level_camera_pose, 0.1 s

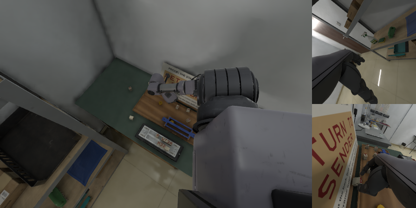R 122 915 456, 20 95 23, 67 4 -74, 13, tips 14 26 125, 22 66 126, 5 43 74, -11 40 66, -27 38 60. L -150 818 -324, -3 94 -34, 96 12 25, 96, tips 15 12 123, 26 -105 124, 5 -106 125, -16 -106 122, -40 -102 103. Base. Head -83 66. Camera 1751, 0 91 41, 100 0 0
R530729364520595523567504426013t500500500i500500500m500500500r500500500l500500500 L463705169497594466596512525096t500500500i500500500m500500500r500500500l500500500 B500500500 E500500

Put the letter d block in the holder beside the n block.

R531730364t500501500l500499499 L463704169
